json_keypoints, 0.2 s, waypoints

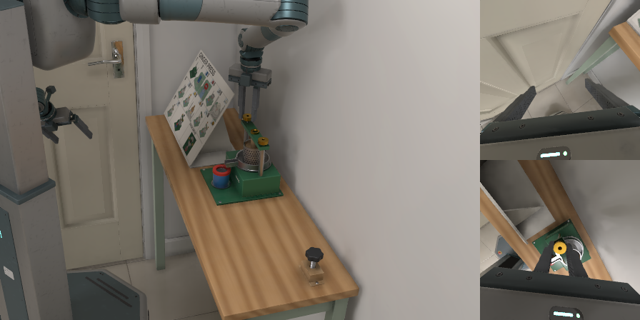R 535 -347 211, 0 -1 -100, 24 -97 1, 31. L 317 284 -12, 58 6 -81, 47 -84 27, 128. Base. Camera -864 -1281 1059, 71 48 -52, 59 -81 5
{"right": {"points": [534.9, -346.7, 330.7, 529.3, -322.6, 210.5, 541.6, -372.2, 210.8]}, "left": {"points": [247.6, 276.7, 86.1, 351.4, 221.6, 8.3, 282.5, 346.4, -31.4]}, "base": [0.0, 0.0, 0.000]}

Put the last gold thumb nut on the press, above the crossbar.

{"right": {"points": [535.1, -346.7, 328.5, 534.9, -323.2, 208.5, 536.4, -369.7, 208.4]}, "left": {"points": [246.9, 275.6, 85.7, 351.2, 221.4, 8.0, 282.2, 346.4, -31.0]}, "base": [0.4, 0.4, 0.000]}
